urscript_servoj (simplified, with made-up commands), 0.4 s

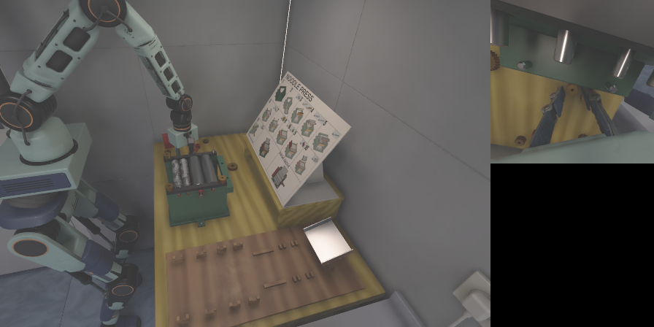R joints 9 41 22 121 -35 25 101, 429 69 29, 0 0 -100, -87 -49 0, 38. Torso joints 388. Base. Camera 403 -780 700, 24 75 -62, 96 -28 4
servoj([0.1621, 0.7124, 0.3853, 2.1088, -0.6189, 0.4364, 1.7653])
rq_move(185)
set_torso([0.388])
set_base([0.000, 0.000, 0.0000])

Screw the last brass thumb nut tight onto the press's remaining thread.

servoj([0.1576, 0.7166, 0.3801, 2.1085, -0.6224, 0.4307, 1.7680])
rq_move(235)
